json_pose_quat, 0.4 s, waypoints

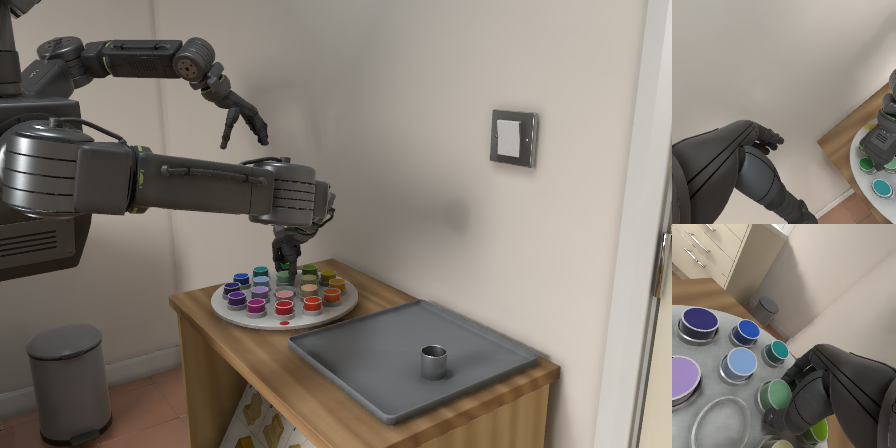R 550 84 34, 0 0 -100, 0 100 0, 20, tips 13 16 105, 13 60 105, 6 38 53, -8 35 47, -18 35 43. L 535 217 304, 0 0 -100, -100 0 0, 81, tips 13 10 103, 18 -89 104, 3 -90 105, -11 -90 102, -24 -88 86. Base. Camera -52 -960 481, 55 79 -27, 82 -58 -1
{"right": {"position": [0.550, 0.084, 0.034], "rotation": [0.001, -0.002, 1.000, -0.002], "gripper": 0.020, "thumb": [0.013, 0.016, 0.105], "index": [0.013, 0.060, 0.105], "middle": [0.006, 0.038, 0.053], "ring": [-0.008, 0.035, 0.047], "little": [-0.018, 0.035, 0.043]}, "left": {"position": [0.535, 0.217, 0.304], "rotation": [0.001, 0.707, -0.707, 0.000], "gripper": 0.081, "thumb": [0.013, 0.010, 0.103], "index": [0.018, -0.089, 0.104], "middle": [0.003, -0.090, 0.105], "ring": [-0.011, -0.090, 0.102], "little": [-0.024, -0.088, 0.086]}, "base": [0.000, 0.000, 0.000]}

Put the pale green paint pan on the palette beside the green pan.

{"right": {"position": [0.550, 0.065, 0.058], "rotation": [0.000, 0.004, 1.000, -0.002], "gripper": 0.030, "thumb": [0.013, 0.009, 0.105], "index": [0.012, 0.068, 0.105], "middle": [0.006, 0.037, 0.056], "ring": [-0.008, 0.034, 0.049], "little": [-0.018, 0.034, 0.045]}, "left": {"position": [0.536, 0.217, 0.303], "rotation": [0.000, 0.707, -0.707, -0.001]}}
